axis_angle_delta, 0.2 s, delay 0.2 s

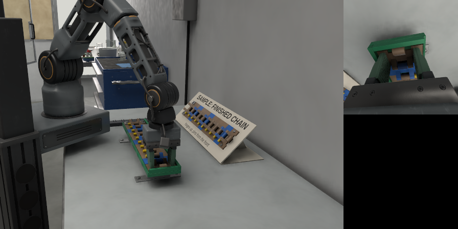R 68 -447 69, 0 0 -100, -82 57 0, 48. Base. Camera -567 -981 459, 75 59 -29, 62 -78 2

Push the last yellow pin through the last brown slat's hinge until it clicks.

position: -0.1 0.1 0.9; rotation: -0.39 0.70 -0.60 0.2; gripper: 5.2
base: 0.0 0.0 0.0
